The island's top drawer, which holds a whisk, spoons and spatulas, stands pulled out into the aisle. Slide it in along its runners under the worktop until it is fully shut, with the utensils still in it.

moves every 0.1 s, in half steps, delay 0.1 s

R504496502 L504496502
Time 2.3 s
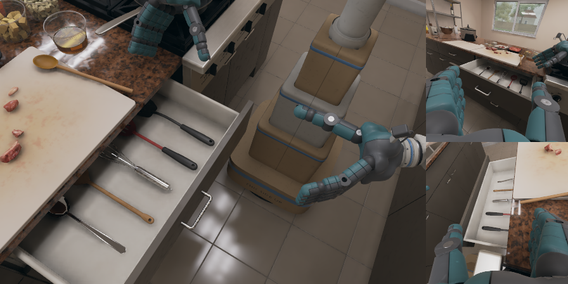C560 R482654408493568427411528535156t500404681i543593684m514593684r486593684l457593684e518599533 L557645328402518508505485599156t500597680i543407683m514407683r486407683l457407683e667629392

R503492490501500498500
R502484474504500493500
R499476453506502488500 L503498499
R498470434508502484500
R501466420510502480500
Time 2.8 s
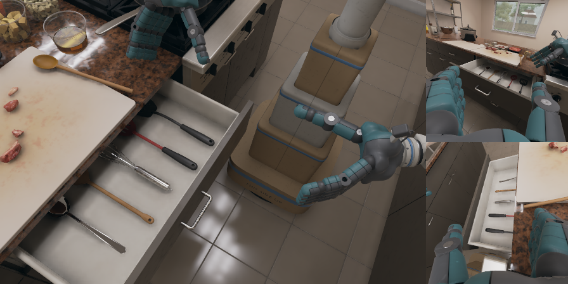C560 R481651400497570429413533536156t500404681i543593684m514593684r486593684l457593684e515602526 L557645328402518508505485599156t500597680i543407683m514407683r486407683l457407683e667629392

R501462409512504477500
R506462404513504475500
R510462402513504475500
R517466405511504479500
R524470404511506479500
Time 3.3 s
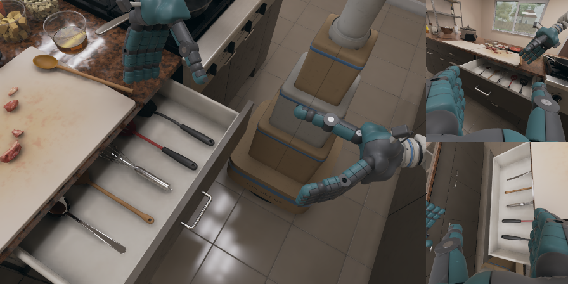C560 R483641372514577438425549544156t500404681i543593684m514593684r486593684l457593684e508611486 L557646328402518508505485599156t500597680i543407683m514407683r486407683l457407683e668630392

R533480405512508481500 L503496504
R539488405511510483500
R548496410510512485500
R554504415509514487500
R562512422506514488500
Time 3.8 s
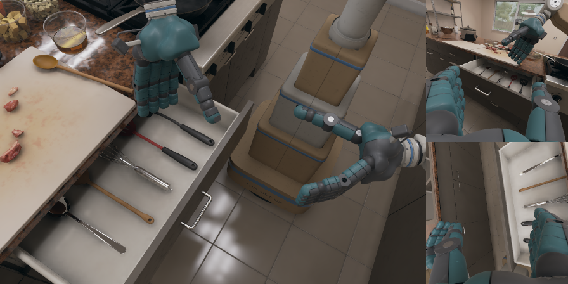C560 R494640346522580444440556557156t500404681i543593684m514593684r486593684l457593684e515611454 L557646328402518508505485599156t500597680i543407683m514407683r486407683l457407683e668630393

R567518426505514489500
R571524431505516491500
R573528436502518492500
R574536443501518494500
R575544449501518494500
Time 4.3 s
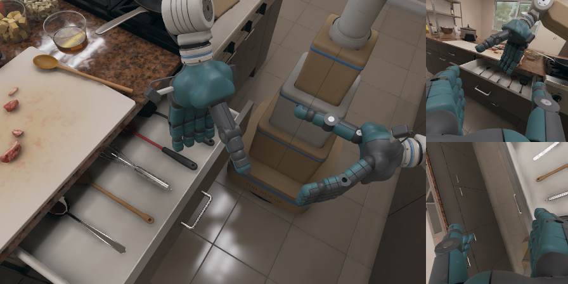C560 R513648326522580445455559567156t500404681i543593684m514593684r486593684l457593684e531614438 L557646328402518508505485599156t500597680i543407683m514407683r486407683l457407683e668630393

R573554458499520493500
R566564466499522493500
R556576479499524493500
R545586491500524496500
R531588505499522497500
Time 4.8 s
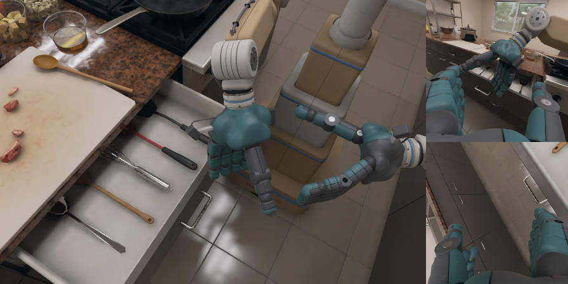C560 R529665317517580442472560574156t500404681i543593684m514593684r486593684l457593684e546617433 L557646328402518508505485599156t500597680i543407683m514407683r486407683l457407683e668630393

R518580514499518497500
R508568520498516499500
R504554518498512499500
R503538515500508500500
R503522513500506500500
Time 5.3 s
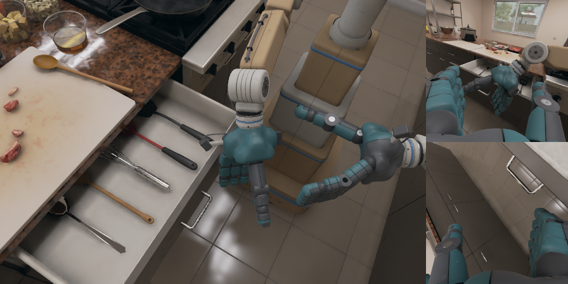C560 R533685319510579440484561577156t500404681i543593684m514593684r486593684l457593684e555621437 L557646328402518508505485599156t500597680i543407683m514407683r486407683l457407683e667630393

R502512510500504500500
L501496503
hold
hold
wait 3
R500492504
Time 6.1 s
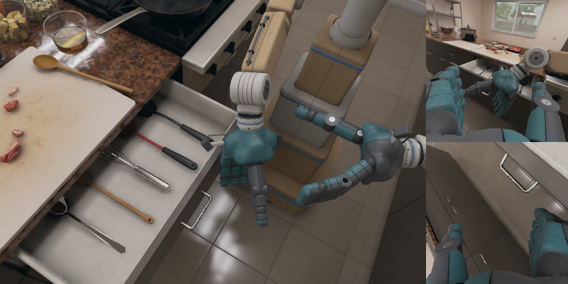C560 R534687320508579439486561578156t500404681i543593684m514593684r486593684l457593684e556622438 L557646328402518508505485599156t500597680i543407683m514407683r486407683l457407683e668630393

hold
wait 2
R500496504
hold
R491496509
R482496513
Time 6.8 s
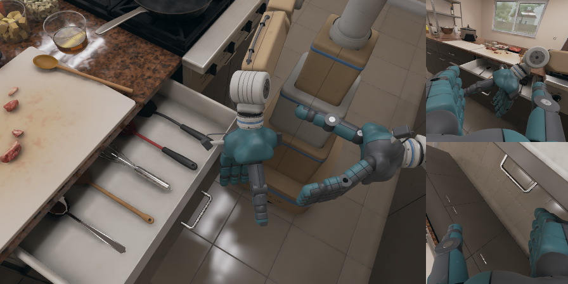C560 R534687320508579439485561578156t500404681i543593684m514593684r486593684l457593684e556622438 L557646328402518508505485599156t500597680i543407683m514407683r486407683l457407683e668630393

R472498519503502504500
R464502522504506506500
R447506529505508512500
R435508534508508515500
R424510540512510517500
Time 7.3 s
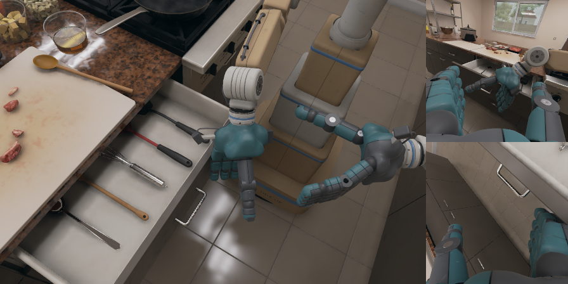C560 R524688325501581442486558580156t500404681i543593684m514593684r486593684l457593684e553623441 L557646328402518508505485599156t500597680i543407683m514407683r486407683l457407683e668630393

R418510541511514519500
R413510543511514522500
R414512541513514522500
R415514540513514522500i500501500
R415514540513514522500
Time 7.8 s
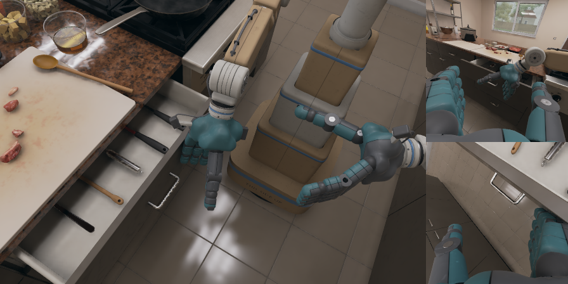C560 R504692334481585451487547587156t500404681i543593684m514593684r486593684l457593684e549623443 L557645328402518508505485599156t500597680i543407683m514407683r486407683l457407683e668630393

R414512541513516522500i500502499
R414512541513514522500
R423512537511512522500
R431508534511512519500i500503499
R445506528511510514500
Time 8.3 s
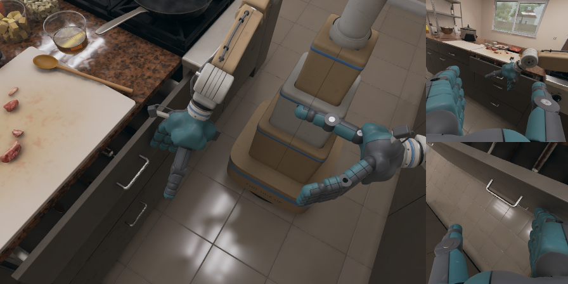C560 R481697344460584464491535593156t500404681i543592684m514592684r486592684l457592684e542620441 L557646328402518508505485599156t500597680i543407683m514407683r486407683l457407683e668630393

R454504524507506513500i500503499
R465500520504504509500
R472496519
R483494516i500502499
R489496512i500501500
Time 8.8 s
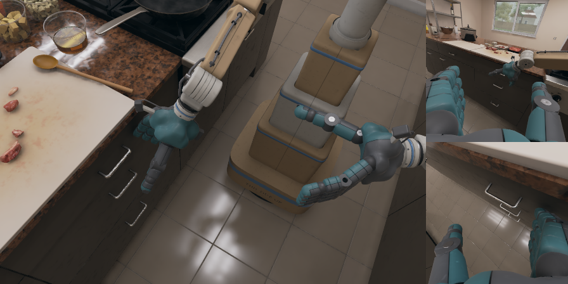C560 R468699350450582472494529595156t500404681i543593684m514593684r486593684l457593684e537618440 L557645328402518508505485599156t500597680i543407683m514407683r486407683l457407683e668630393

R495496506i500500499
Ri500501500
R495496504500498500500i500501500
hold
hold
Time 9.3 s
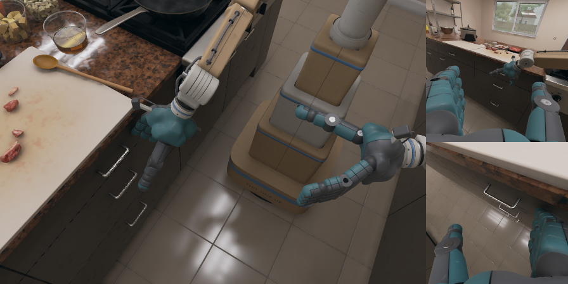C560 R467699351451582472495530595156t500404681i543593684m514593684r486593684l457593684e536618440 L557646328402518508505485599156t500597680i543407683m514407683r486407683l457407683e668630393

R516494495
R539492484
R568484472
R587472466
R591460470
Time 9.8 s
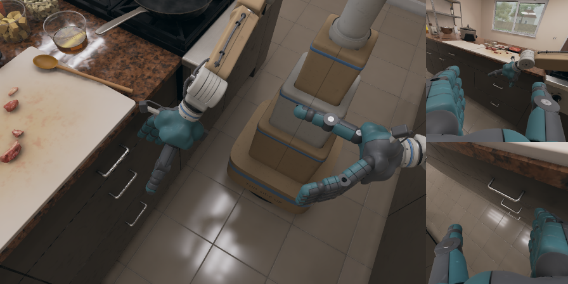C560 R475698348451582472494530595156t500404681i543593684m514593684r486593684l457593684e541619439 L557646328402518508505485599156t500597680i543407683m514407683r486407683l457407683e668630393

R584456480
R563462487
R539472493
R519484498
hold
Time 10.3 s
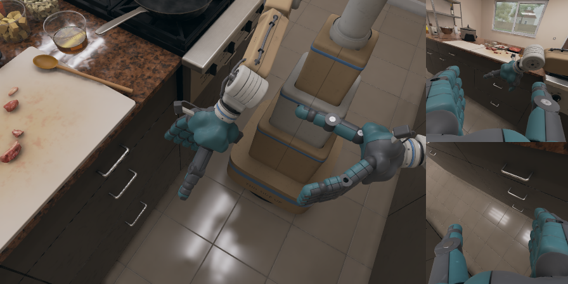C560 R494688342450582471494530595156t500404681i543593684m514593684r486593684l457593684e555622438 L557645328402518508505485599156t500597680i543407683m514407683r486407683l457407683e668630393

hold
hold
hold
hold
hold
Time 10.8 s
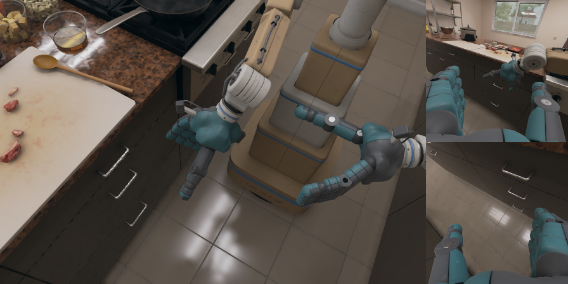C560 R494688342451582471494529595156t500404681i543593684m514593684r486593684l457593684e556622438 L557645328402518508505485599156t500597680i543407683m514407683r486407683l457407683e668630393

hold
hold
R501496503
hold
hold
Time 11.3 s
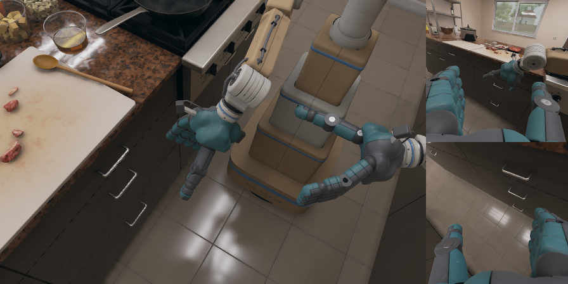C560 R494688342451582471494530595156t500404681i543593684m514593684r486593684l457593684e556622438 L557646328402518508505485599156t500597680i543407683m514407683r486407683l457407683e668630393

done
